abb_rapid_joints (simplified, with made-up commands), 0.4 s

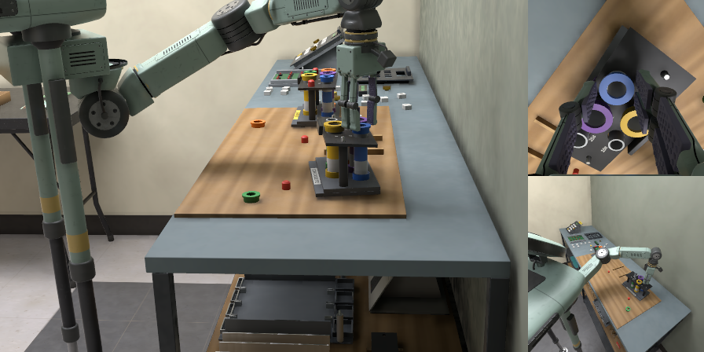R joints 12 119 92 65 63 100 4, 630 -439 155, 0 0 -100, -99 -12 0, 43. Torso joints 572. Base. Camera -180 -1604 502, 43 85 -31, 89 -46 -5
MoveAbsJ [12.1,118.6,92.2,64.5,63.2,100.3,4.3], v10, fine, tool0;
g_MoveTo 42.9;
Set_torso [572.3];
Set_base [0.0,0.0,0.0];

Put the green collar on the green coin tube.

MoveAbsJ [8.9,118.5,84.5,73.0,63.8,102.8,0.8], v150, fine, tool0;
g_MoveTo 50.9;
Set_base [0.1,0.1,0.0];
